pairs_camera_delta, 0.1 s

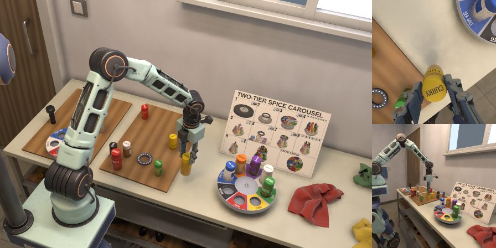R 6 129 1531, -7 73 68, 71 52 -48, 39. Base. Camera 1302, 6 -73 -68

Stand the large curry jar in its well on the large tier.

position x=+53 y=+21 z=-28 rotation rx=-0.6 ry=+1.1 rz=+1.0 grip=-8 | base forward=+0 left=+0 turn_left=+0.0
